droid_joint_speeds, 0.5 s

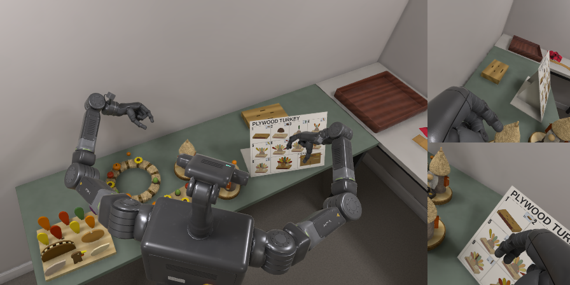R joints 72 45 -52 59 99 -84 -34, 564 -309 264, -20 16 -97, 67 74 -1, 78, tips 15 0 125, 24 93 126, 6 93 125, -10 40 66, -21 39 59. L joints 50 50 -17 66 109 -88 3, 510 335 326, -28 -78 -57, -94 34 0, 18, tips 15 -23 124, 15 -70 126, 6 -44 74, -9 -40 66, -22 -39 60. Torso joints 387. Base. Camera -435 -59 1374, 65 7 -75, 20 -98 7

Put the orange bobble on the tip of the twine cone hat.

[0.00, 0.00, 0.00, 0.00, 0.00, 0.00, 0.00, 0.20, 0.000, 0.000, 0.000, 0.000, 0.000, 0.000, 0.000, 0.000, 0.000, 0.000, 0.000, 0.000, 0.000, 0.000, 0.000, -0.33, 0.00, 0.16, -0.24, 0.02, 0.23, -0.29, 0.80, 0.000, 0.000, 0.000, 0.000, 0.000, 0.000, 0.000, 0.000, 0.000, 0.000, 0.000, 0.000, 0.000, 0.000, 0.000, 0.000, 0.000, 0.000, 0.000]
